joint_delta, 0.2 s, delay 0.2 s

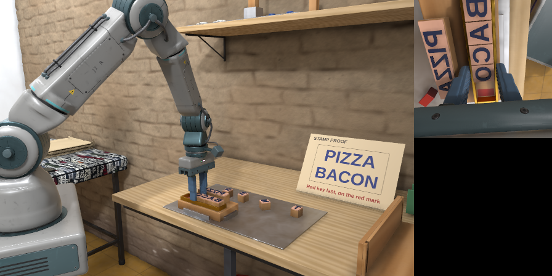R joints 9 40 30 114 -36 36 -70, 507 118 57, 0 -2 -100, -90 -45 1, 34. Torso joints 549. Base. Camera 143 -803 433, 39 90 -20, 92 -40 -2

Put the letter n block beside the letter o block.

R508489511498510513490500
